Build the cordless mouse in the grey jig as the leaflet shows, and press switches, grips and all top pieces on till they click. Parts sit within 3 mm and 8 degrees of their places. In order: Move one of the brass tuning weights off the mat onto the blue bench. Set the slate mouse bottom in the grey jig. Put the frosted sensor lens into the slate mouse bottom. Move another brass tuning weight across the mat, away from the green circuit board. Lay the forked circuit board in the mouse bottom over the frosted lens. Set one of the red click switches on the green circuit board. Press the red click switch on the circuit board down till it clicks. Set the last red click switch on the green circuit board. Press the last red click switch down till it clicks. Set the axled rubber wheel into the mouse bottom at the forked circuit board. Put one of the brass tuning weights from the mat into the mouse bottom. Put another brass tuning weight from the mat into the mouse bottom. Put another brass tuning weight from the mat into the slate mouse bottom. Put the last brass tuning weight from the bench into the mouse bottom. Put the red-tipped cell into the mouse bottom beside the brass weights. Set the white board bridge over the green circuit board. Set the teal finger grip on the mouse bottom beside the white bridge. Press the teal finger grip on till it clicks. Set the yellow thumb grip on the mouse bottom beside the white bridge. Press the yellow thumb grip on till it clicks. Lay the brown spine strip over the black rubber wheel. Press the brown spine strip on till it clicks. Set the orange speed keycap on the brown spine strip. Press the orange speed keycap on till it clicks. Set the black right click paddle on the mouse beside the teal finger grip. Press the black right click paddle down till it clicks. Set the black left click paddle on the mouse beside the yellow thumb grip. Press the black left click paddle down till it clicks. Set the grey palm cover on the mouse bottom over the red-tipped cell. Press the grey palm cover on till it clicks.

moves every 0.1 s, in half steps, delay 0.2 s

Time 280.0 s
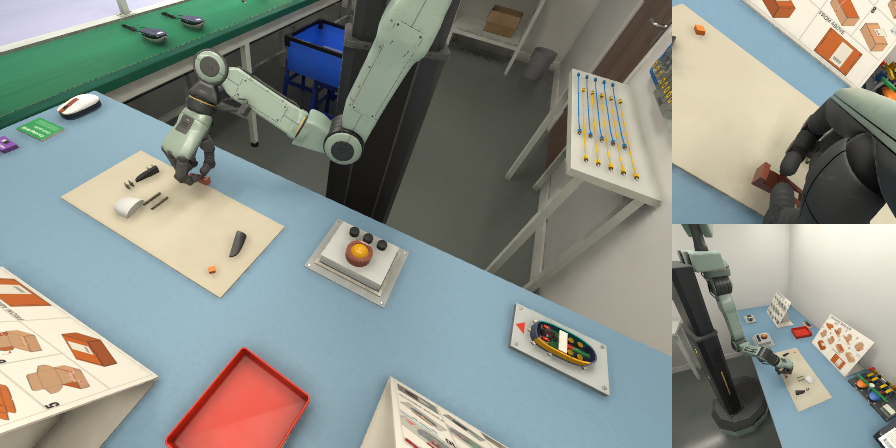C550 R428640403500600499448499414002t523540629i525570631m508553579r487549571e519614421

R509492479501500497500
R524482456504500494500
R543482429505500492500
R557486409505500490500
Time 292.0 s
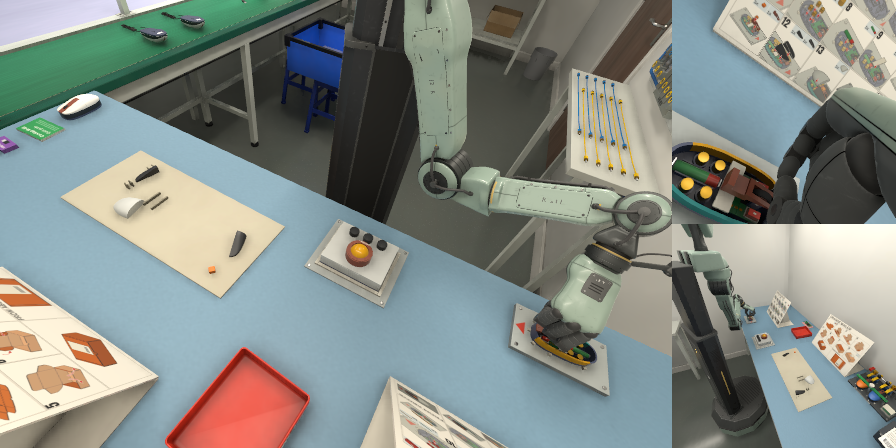C550 R623637311500600502442501418000t522547628i525563630m508554578r487551570e576609390

R380496501508484499500m500498505
R381496503508484499500i500502500m500499504
R382498505506484500500m500500502
R383500507506484498500
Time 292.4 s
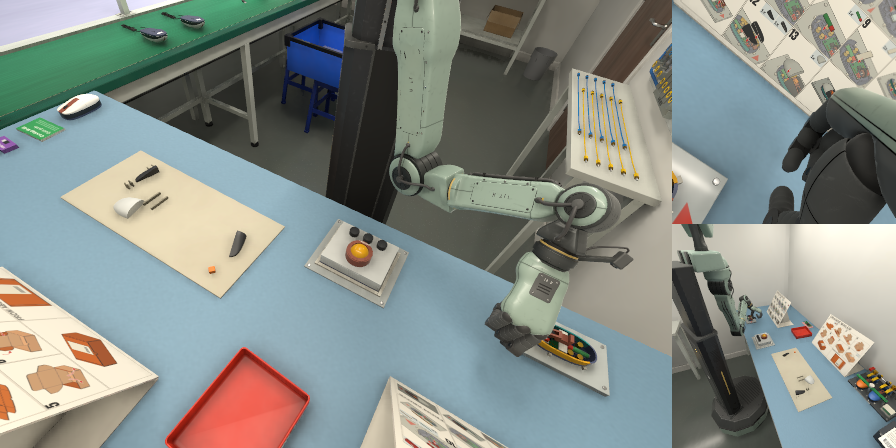C550 R594635311500600509454508412008t522537629i523575631m508552587r487548580e561614396

R382500511506484498500
R388498511504484499500
R396500513501484497500
R400500513501484497500
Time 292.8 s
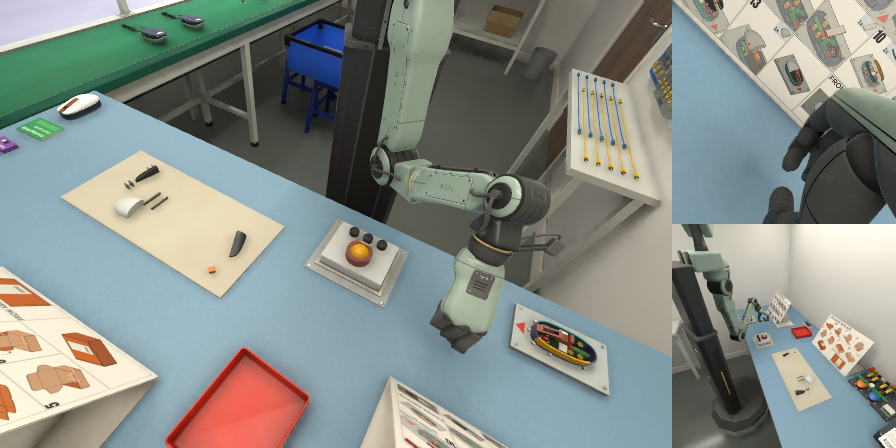C550 R571635312501599513465513407008t522536629i524576631m508552589r487548580e549616404

R404500514501486497500
R406500513501486497500
R407502515499486498500
R405502515499486498500
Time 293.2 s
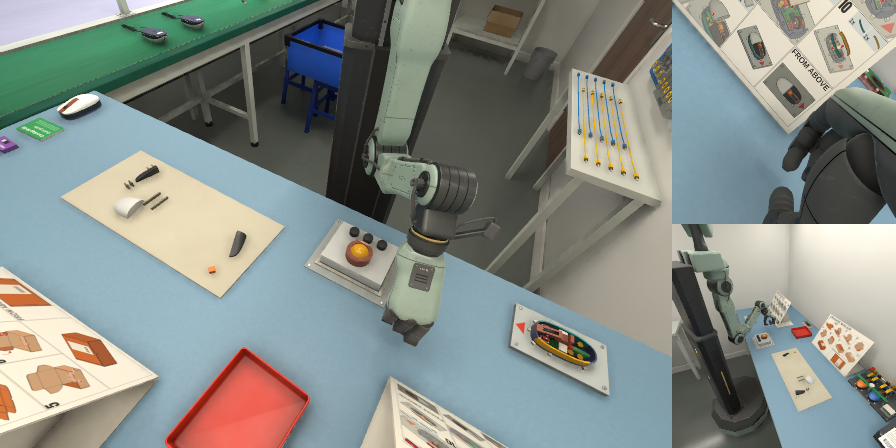C550 R546635315503599515478515404008t522536629i524576631m508552589r487548580e545617411

R406502517499486498500
R407502519497486499500
R407502521497486499500
R405502522497486499500
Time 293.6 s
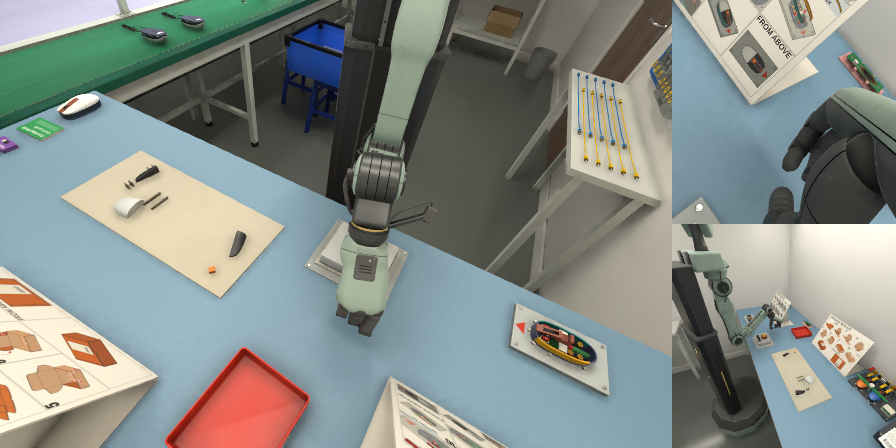C550 R528635318504599515488515402009t522536629i524576631m508552589r487548580e543617412

R404502522497486499500
R400502524497486499500
R395504528496484500500
R390506532494484500500
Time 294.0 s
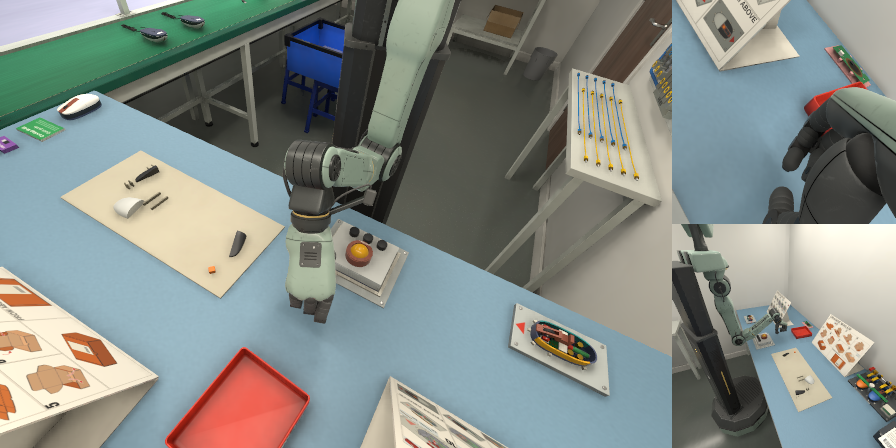C550 R504636324505599512501512401009t522536629i524576631m508552589r487548580e540617409

R389506535494484502500
R387504535494484502500
R387506535493484503500
R388510537493484503500
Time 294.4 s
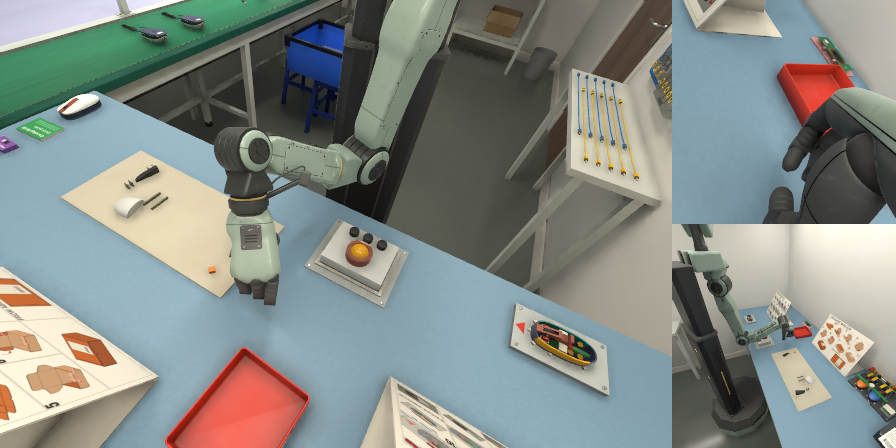C550 R479637330504600507514507401009t522536629i524576631m508552589r487548580e530615405

R391514540493484505500
R411516535493488505500
R440518523495492504500
R470512512
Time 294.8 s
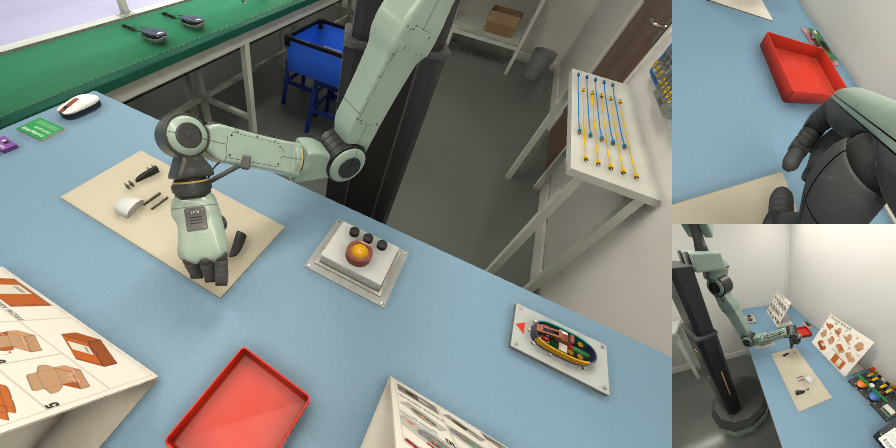C550 R455639339502600501526501403009t522536629i524576631m508552589r487548580e515612402

R491504504
hold
R500500500501500502500
hold
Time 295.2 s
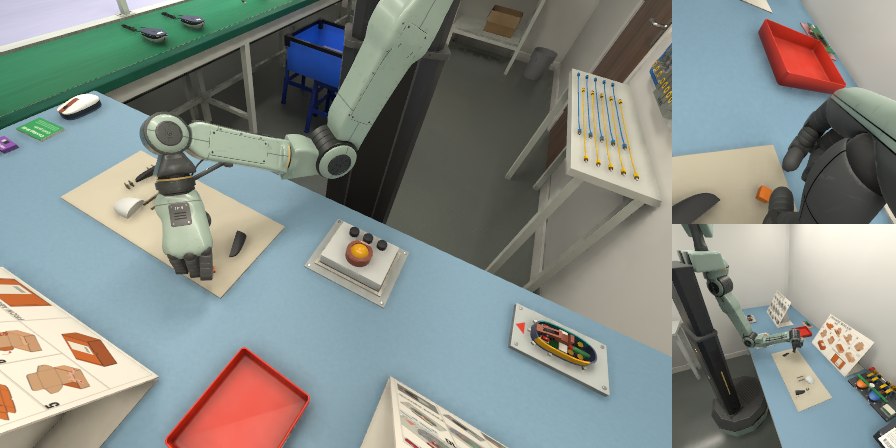C550 R449641341501600499528499404009t522536629i524576631m508552589r487548580e510610402

hold
R500512500500502500500
R500528500500504500500
R500532500
R498526501
